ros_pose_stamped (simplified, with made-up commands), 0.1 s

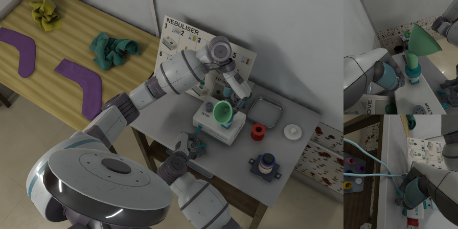R 500 180 799, 65 -27 -71, 44 90 6, 11, tips 20 36 154, 23 79 155, 9 54 93. L 667 166 914, -33 -10 -94, -24 97 -1, 0, tips 21 -48 153, 26 -65 155, 9 -54 86. Base. Camera 102 -289 2220, 26 41 -88, 74 -66 -9
right_pose: {position: {x: 0.5005, y: 0.1801, z: 0.7989}, orientation: {x: 0.221, y: 0.897, z: -0.058, w: 0.378}}
right_gripper: {position: 0.0108}
right_thumb: {thumb_x: 0.0204, thumb_y: 0.0355, thumb_z: 0.1535}
right_index: {index_x: 0.0232, index_y: 0.0792, index_z: 0.1546}
right_middle: {middle_x: 0.0087, middle_y: 0.0544, middle_z: 0.0925}
left_pose: {position: {x: 0.6670, y: 0.1655, z: 0.9144}, orientation: {x: 0.120, y: -0.977, z: 0.029, w: 0.173}}
left_gripper: {position: 0.0000}
left_thumb: {thumb_x: 0.0206, thumb_y: -0.0484, thumb_z: 0.1526}
left_index: {index_x: 0.0258, index_y: -0.0649, index_z: 0.1549}
left_middle: {middle_x: 0.0091, middle_y: -0.0543, middle_z: 0.0856}
base: {forward: 0.0000, left: 0.0000, turn_left: 0.000}

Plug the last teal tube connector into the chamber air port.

right_pose: {position: {x: 0.5009, y: 0.1799, z: 0.7976}, orientation: {x: 0.222, y: 0.897, z: -0.057, w: 0.377}}
right_gripper: {position: 0.0102}
right_thumb: {thumb_x: 0.0234, thumb_y: 0.0365, thumb_z: 0.1535}
right_index: {index_x: 0.0231, index_y: 0.0790, index_z: 0.1550}
right_middle: {middle_x: 0.0087, middle_y: 0.0544, middle_z: 0.0928}
left_pose: {position: {x: 0.6671, y: 0.1656, z: 0.9143}, orientation: {x: 0.120, y: -0.977, z: 0.028, w: 0.173}}
left_thumb: {thumb_x: 0.0213, thumb_y: -0.0507, thumb_z: 0.1519}
left_index: {index_x: 0.0262, index_y: -0.0628, index_z: 0.1550}
left_middle: {middle_x: 0.0091, middle_y: -0.0543, middle_z: 0.0855}
